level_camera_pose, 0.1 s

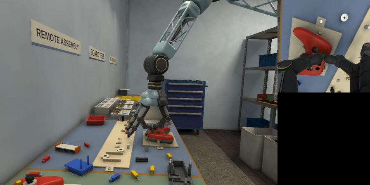R 66 246 772, -2 100 0, -98 -2 -21, 3, tips 0 -15 159, 30 104 173, 0 11 161, -30 104 173. Camera 1103, 0 11 99, 100 -3 0
R516561443498600500402498479003t500500500i500500500m500500500r500500500

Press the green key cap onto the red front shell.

R516562443498600500402498479000t500509495i500505496m500487493r500505496
